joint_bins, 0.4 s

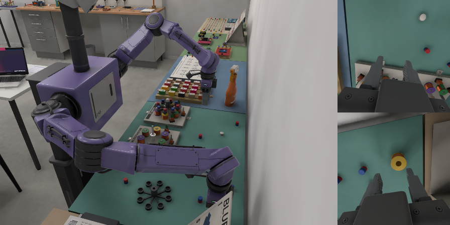R joints 100 35 68 58 -44 -97 50, 640 -299 66, -1 1 -100, 0 -100 -1, 52. L joints 143 34 28 96 -25 -79 51, 529 266 146, 0 0 -100, 0 -100 0, 44. Torso joints 786. Base. Camera 638 -798 732, -23 82 -53, 96 27 -1

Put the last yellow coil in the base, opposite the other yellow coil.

121 122 127 113 128 132 117 140 128 128 128 128 128 128 128 119 128 128 128 128
